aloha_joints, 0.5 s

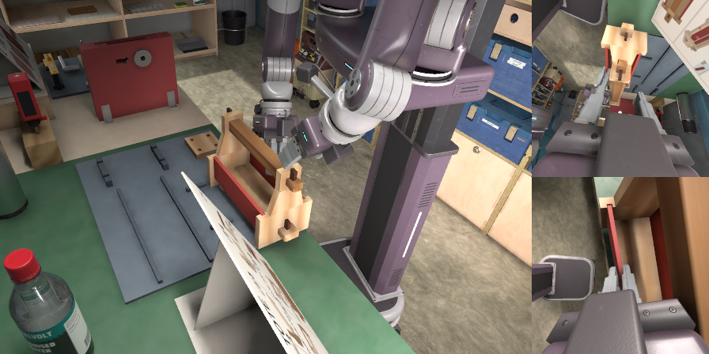R joints -41 41 37 96 -39 -25 -26, 335 134 89, 13 47 -87, 94 23 26, 11. L joints 42 16 36 100 39 54 29, 349 297 250, 13 -57 -81, 98 22 1, 56. Torso joints 872. Camera 594 811 656, -26 -73 -63, -95 30 4
[0.738, 0.285, 0.637, 1.739, 0.686, 0.944, 0.505, 0.60, -0.723, 0.723, 0.654, 1.677, -0.675, -0.443, -0.460, 0.12, 0.872]

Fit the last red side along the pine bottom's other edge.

[0.677, 0.241, 0.655, 1.784, 0.705, 0.868, 0.532, 0.60, -0.696, 0.700, 0.604, 1.737, -0.785, -0.426, -0.368, 0.24, 0.872]
